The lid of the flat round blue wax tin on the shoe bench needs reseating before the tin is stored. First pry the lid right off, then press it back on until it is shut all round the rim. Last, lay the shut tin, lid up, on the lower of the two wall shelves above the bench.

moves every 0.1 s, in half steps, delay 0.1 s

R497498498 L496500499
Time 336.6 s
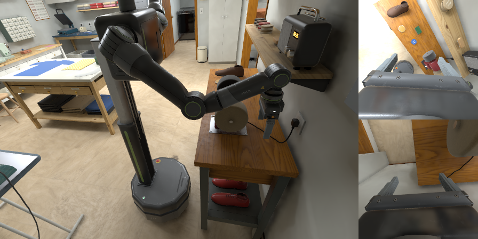C537 R575621378500600500522500597110e506591385 L536499564541591502558476422110e464490597

R496498499504502498500 L502508497502502501500
R496498502510508497500 L512524494503504502500
R496498505515512496500 L520542493508504503500
R496494505519514494500 L527554490509506504500
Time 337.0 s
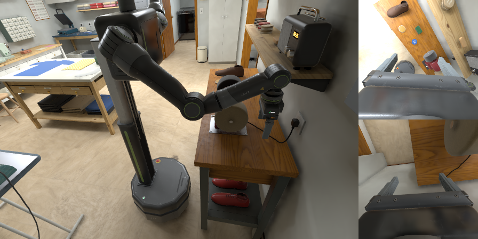C537 R574621379501600505526495596110e505592384 L538503563539592503557478421110e465491597

R496492509525518493500 L533568489511510506500
R491490513529520494500 L536578492511512506500
R487486518530522497500 L535582493511514506500
R486482519530522500500 L532586494509516504500
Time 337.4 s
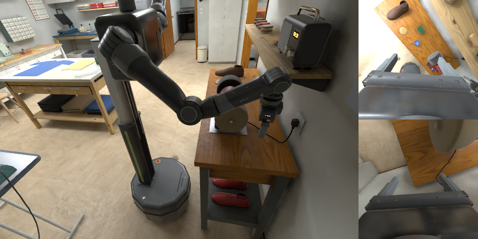C537 R573619382507597523539476589110e502592379 L547519561535593507551487415110e474495600

R483482523532520501500 L529588494509516504500
R481482526532520501500 L528588496508516503500
R477480528532518504500 L524588495507518500500
R472480531531518508500 L524590495506518499500e526534509
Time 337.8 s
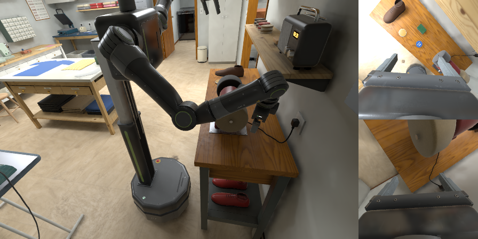C537 R570615387512589543552457574110e498594374 L555539560533594509540494409110e484505603

R470478537530516510500 L522592497504518501500e504504498
R466478539532514511500 L517590497503520500500e512530507
R462480542532514514500 L515590496501520498500e527580515
R460482548531512518500 L515592496500518497500
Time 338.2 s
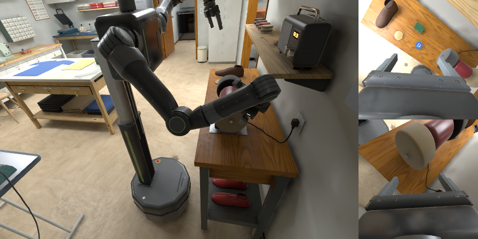C537 R564611396511578562564447555110e492598371 L561560559534594507526497404110e488512604

R460482555530510520500 L515592496498518496500
R456484560529508521500 L514592495498518496500
R453486560528508523500 L511590496498518493500
R454486566528506523500 L511590496496518492500
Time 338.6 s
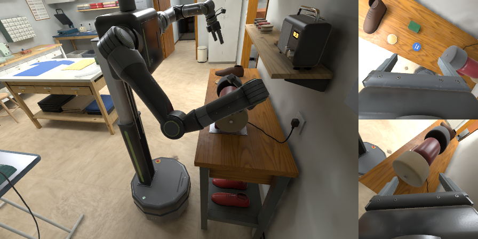C537 R555607408505564577577448538110e486603373 L566581557537593500513495401110e492534607

R458486571527504525500 L508590496496516492500
R464488575525504526500 L507592498497514490500
R473488580525504526500 L508592503497514488500
R484488585527504525500 L506592505497512488500
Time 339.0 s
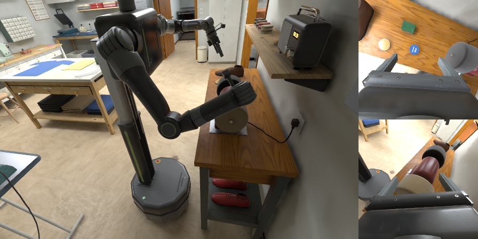C537 R547605424498548588587458525110e482609381 L569602557543590493500492400110e489555607

R497484592527502525500 L504590505497510488500
R512482596527502525500 L502590504498510486500
R524480595525502523500 L500592507499510487500
R534480595523502522500 L500592507501510486500
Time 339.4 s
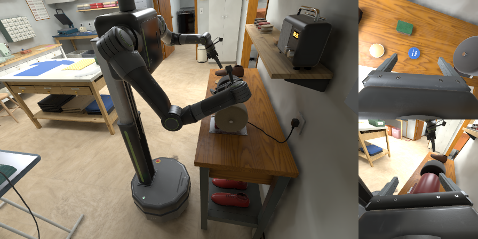C537 R548601445492529595595472516110e484613397 L570622559550585487490490401110e480575603

R543480594522502521500 L498590506502508484500
R547480592520502520500 L496590505502508484500
R545482590519500519500 L495588504503508485500
R544486589515500516500 L494586501505506484500
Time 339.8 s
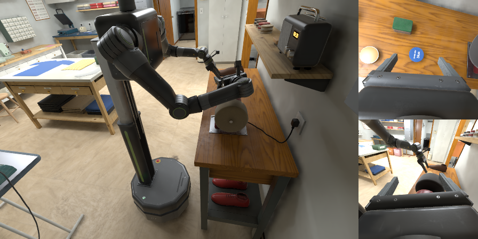C537 R557597467489511599598486513110e491610413 L571643560558580484482493402110e470592594

R541488580511502516500 L495576496503504485500
R533492569508502516500 L495564494504504488500
R524496552506500512500 L495548494503504490500
R515498536504500508500 L495534494503502492500
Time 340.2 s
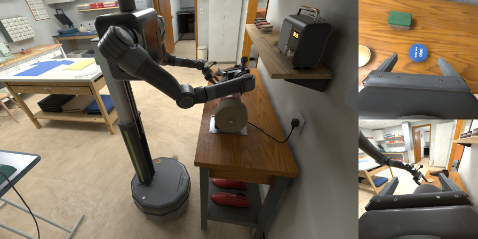C537 R566595484488501599599497512110e499602423 L570660560566574484478498402110e463604583

R509496522 L496518495
L498506496501500498500
hold
R495500496
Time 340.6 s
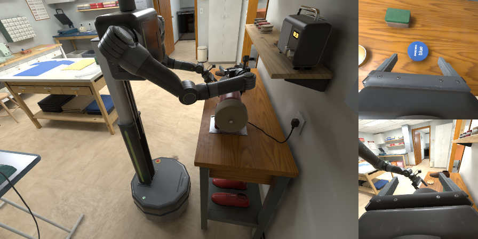C537 R568595489488500599599500512110e502599425 L570664559568572484477500403110e462607579

hold
hold
hold
R495496496 L496494499
R494496495
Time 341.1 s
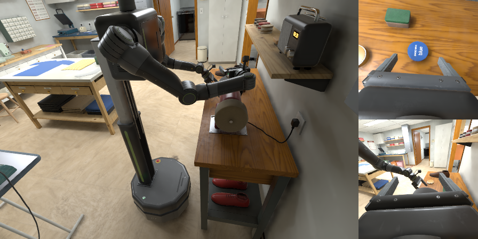C537 R568595489488500599599500512110e501599425 L570664559567572484477500403110e462607579

hold
L497498498
hold
L500500497
L508508496
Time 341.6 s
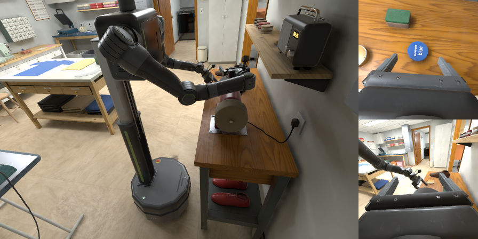C537 R567595488488500599599500512110e501599425 L570663559567572484477500403110e462607580

L520518493
L532528491500500497500
L534534491
L532532491
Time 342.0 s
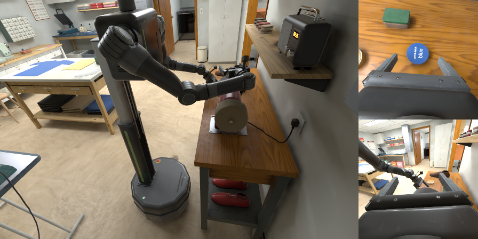C537 R567595488488500599599500512110e501599425 L574668558568572484477500403110e466610575

L526528492
L519520494500500500500
L512512494
hold
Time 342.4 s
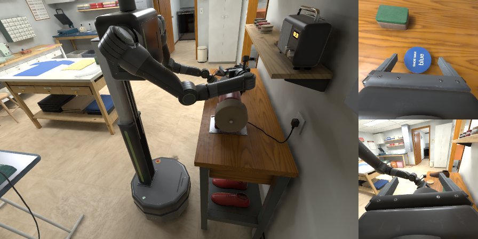C537 R568595488488500599599500512110e501599425 L581674557568571484477500403110e473613570

hold
L498498499500500500460
L498498499500500500460
L498496499500500500460
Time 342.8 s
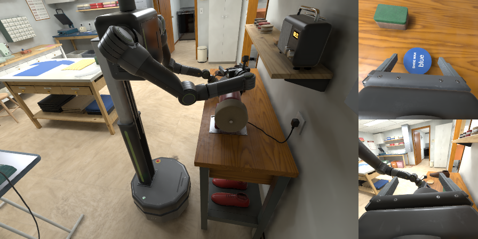C537 R567595488488500599599500512110e501600425 L582675556568572484477500403110e474614569

hold
hold
L497498498500500500460
L497498498501500498460
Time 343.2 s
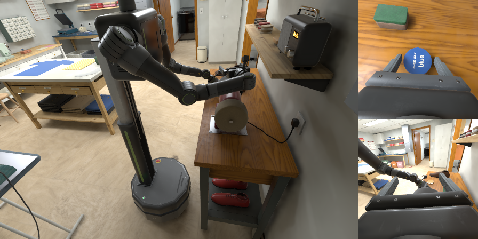C537 R567595488488500599599500512110e501599425 L582675556568572484477499403080e474614569

L497498498500500500490
L498498499500500500490
L498498499500500500490
hold
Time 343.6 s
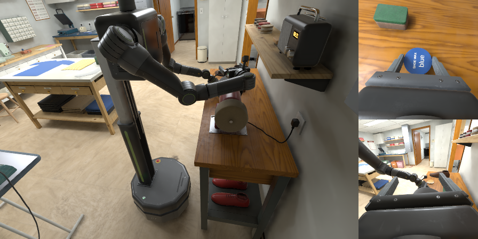C537 R567595488488500599599500512110e501599425 L582675556568571484477499403074e474614569

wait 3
L500480500501502498500
L500458500501504498500
L504438495500508500500
L506428489500512500500
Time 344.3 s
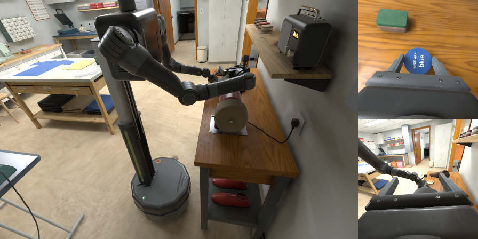C537 R568595488488500599599500512110e501599425 L582671557568571483476500403074e473612571

L508416479500516500500
L508408469500520500500
L506404458500524500500
L502406450500526500500
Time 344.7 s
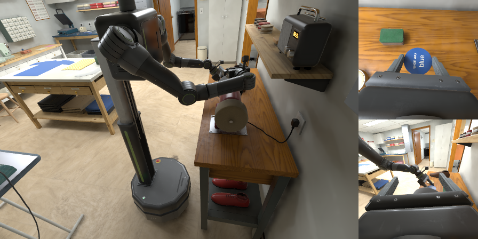C537 R567595488488500599599500512110e501599425 L584654553565572475465500406074e476606579

L499408444500526500500
L493410442500526500500
L488412439500528500500
L483416435500528500500
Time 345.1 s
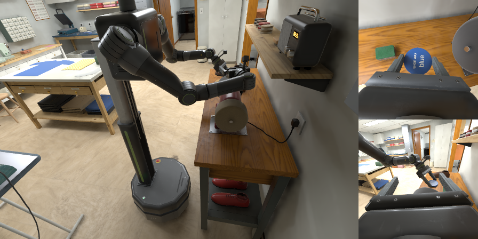C537 R567595488488500599599500512110e501599425 L584634541559572464447500415074e482600584

L480418433498530499500
L475418432497530500500
L473420433499530502500
L468420432500532500500
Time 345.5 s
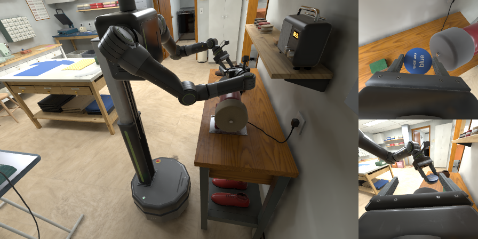C537 R567595488488500599599500512110e501600425 L580616527550572451430500429074e490595586

L465422432498534499500
L464424434500534500500
L465424432500534500500
L465428432498534499500
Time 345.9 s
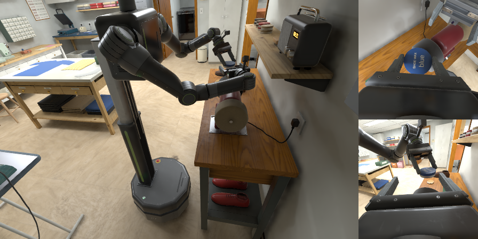C537 R567595488488500599599500512110e501600425 L574599512536572440414500448074e501592584

L470438433498536499500
L474448434500536500500
L486472435500532500500
L496496438500526500500
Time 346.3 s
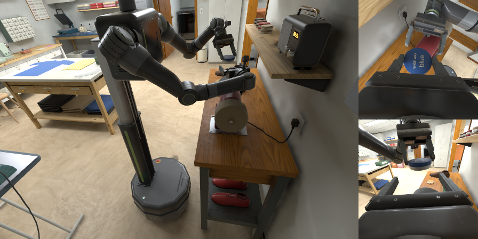C537 R567595488488500599599500512110e501600425 L568586498519572433404500473074e515593572

L500514446500518500500
L500524456500510500500
L498522466500504500500
L496512475500502500500
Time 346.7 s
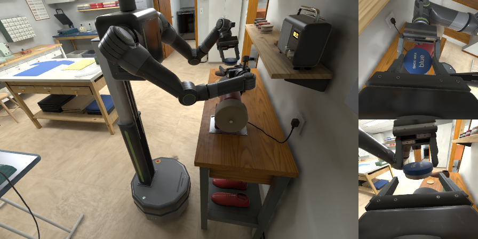C537 R568595488488500599599500512110e501600426 L568588486509572431401500488074e521599555

L497504488
hold
hold
L498500493
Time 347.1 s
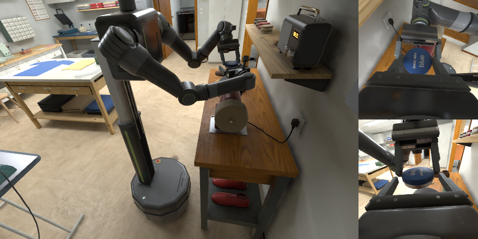C537 R567595488488500599599500512110e501600426 L568590483508572431401500489074e521602551

R496498499500500500460 L497500490
R497496498500500500460 L496500492
R497496498500500500460
hold
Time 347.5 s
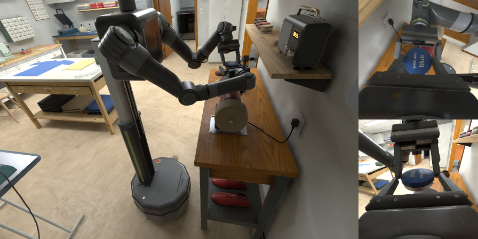C537 R568595488488500599599500512102e501600426 L568591482508572431401500488074e521602549

R496498499500500500460
R494498498500500500460
R497498498500502500460
R497498498500502500460
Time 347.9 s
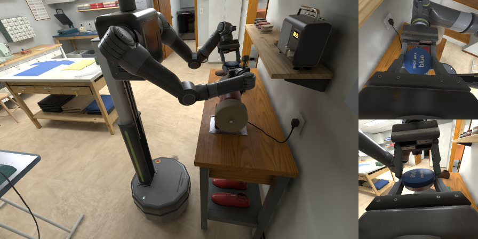C537 R567595488488500599599500512072e501600426 L568591482508571431401500488074e521602549

R497498498500500500460
hold
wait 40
L497496498
L497492498500500497500
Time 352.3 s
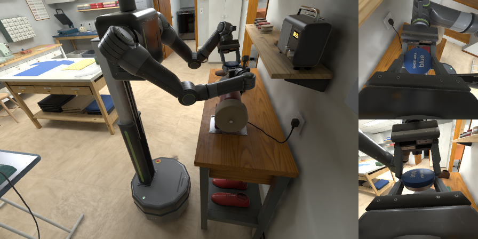C537 R567595488488500599599500512072e501600426 L568591482508571431401500488074e521603549

L496488499501500496500
L496486499500500493500
L497482498500500493500
L497480498500500493500
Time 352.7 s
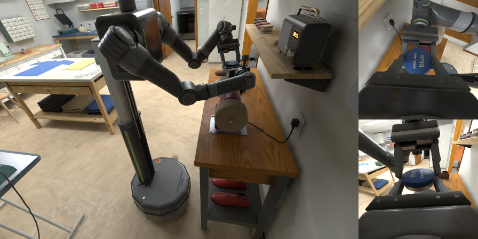C537 R567594488488500599599498512072e501600426 L568590482510572431401502488074e521602549

L497476498499500492500
R496500499500500500490 L497480500502500487500
R496498499500500500490 L496478499502500484500
R496496499500500500490 L496470499500500493500
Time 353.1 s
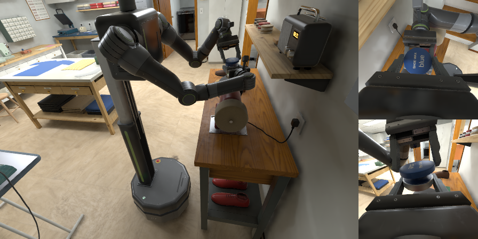C537 R568595488488500599599500512069e501600426 L568585482515571432401510489074e522601550

L497462498500500507500
L498464499498500516500
L498470499497500520500
L497482498498500513500
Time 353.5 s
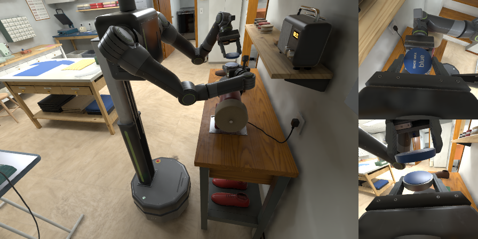C537 R568595488488500599599500512069e501600426 L568578482511571431401504488074e527596550

hold
R494498498 L496498499
hold
hold
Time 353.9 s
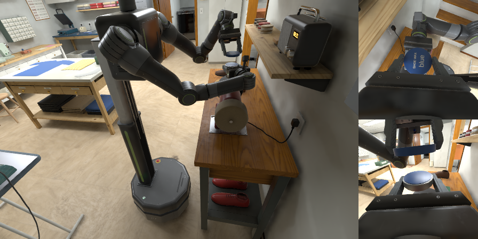C537 R567595488488501599599500512069e501600426 L568577482508571430401500488074e529594551

hold
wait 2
L495498496
L495500496
hold
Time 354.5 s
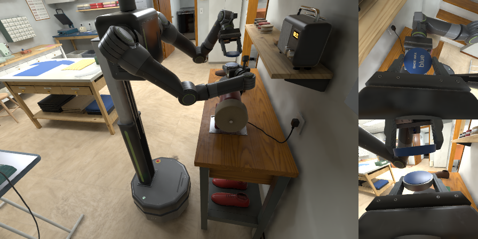C537 R568595488488500599599500512069e501600426 L568577482508571430401500488074e529594550

hold
hold
L496518499502500501500
L496538499
L496544499
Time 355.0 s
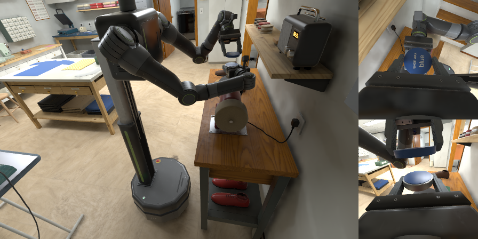C537 R568595488488500599599500512069e501600426 L568579482508572431401500488074e528595550

L496542499500500500500
L497532498
L497522498
L497516498
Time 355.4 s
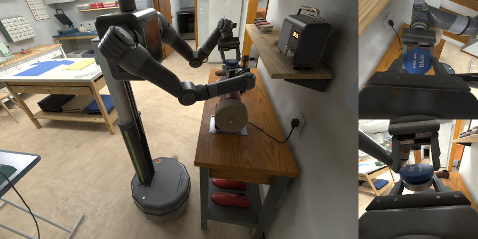C537 R567595488488501599599500512069e501600426 L568588482507571430401499489074e522601549

L497514498
L496514499
L496516499
L496516499
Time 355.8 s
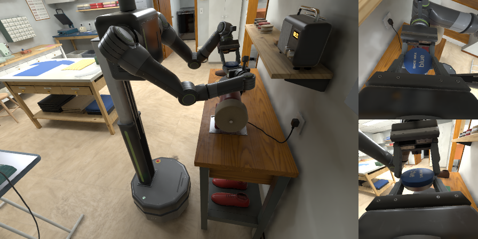C537 R567596488488501599599500512069e500600426 L568591482508571430401500489074e520603549

L497516500
hold
hold
L496504499
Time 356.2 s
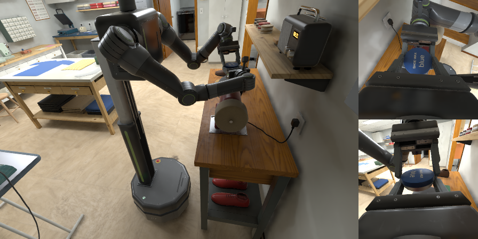C537 R567596488488502599599500512069e500600426 L568592482508571430401500489074e519603549

L496496499
L496490499
L497488498
hold
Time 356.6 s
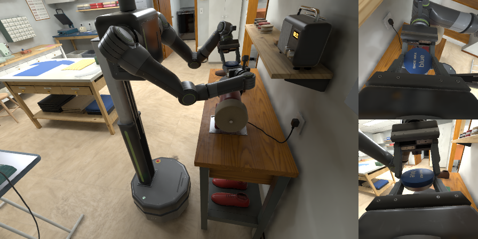C537 R567595488488500599599500512069e501600426 L568590482508572431401500488074e521602549

hold
hold
L496500499
R494500498500500500540 L496502499
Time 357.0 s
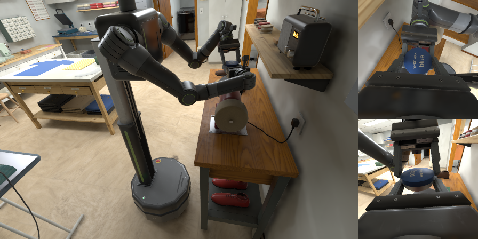C537 R568595488488500599599500512069e501600426 L568590482507572431401499489074e521602549

R496500499500500500540 L497502498
R496498499500500500540
R497498498500500500540
R497498498500500500534
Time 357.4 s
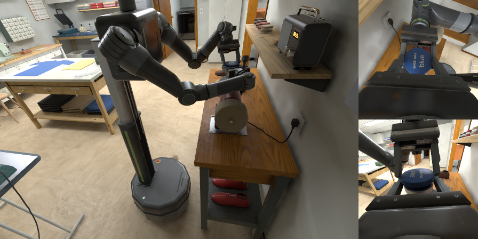C537 R567595488488500599599500512083e501600426 L568590482507572431401499489074e521602549

hold
hold
hold
R495498496 L496496502
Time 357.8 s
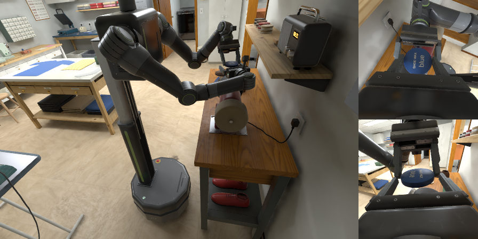C537 R568595488488500599599500512110e501600426 L568590482507572431401499489074e521602549

R497498488 L495486514
R498498476 L495470526500498500500
R499498464 L501448528500492500500
R501498458 L508432526500486500500
